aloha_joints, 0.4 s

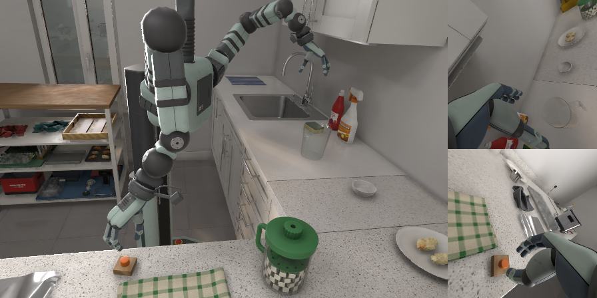R joints 156 33 -46 138 37 13 70, 145 -527 89, 0 0 -100, -52 -86 0, 32, tips 13 17 104, 20 62 105, 5 62 105, -8 34 56. L joints 158 49 54 102 75 -17 -41, 485 290 377, 0 0 -100, -100 0 0, 81, tips 13 10 103, 18 -89 104, 3 -89 105, -11 -90 102. Torso joints 819. Base. Camera 489 -951 604, -25 86 -45, 95 31 6
[2.759, 0.855, 0.951, 1.776, 1.311, -0.299, -0.719, 1.00, 0.013, 0.010, 0.103, 0.018, -0.089, 0.104, 0.003, -0.089, 0.105, -0.011, -0.090, 0.102, 2.719, 0.584, -0.801, 2.417, 0.653, 0.224, 1.227, 0.40, 0.013, 0.017, 0.104, 0.020, 0.062, 0.105, 0.005, 0.062, 0.105, -0.008, 0.034, 0.056, 0.819, 0.000, 0.000, 0.000]

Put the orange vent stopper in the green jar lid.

[2.759, 0.854, 0.952, 1.776, 1.311, -0.300, -0.718, 1.00, 0.013, 0.010, 0.103, 0.018, -0.089, 0.104, 0.003, -0.089, 0.105, -0.011, -0.090, 0.102, 2.697, 0.618, -0.808, 2.401, 0.647, 0.253, 1.222, 0.40, 0.013, 0.017, 0.104, 0.020, 0.062, 0.105, 0.006, 0.062, 0.105, -0.008, 0.034, 0.056, 0.818, 0.000, 0.000, 0.000]
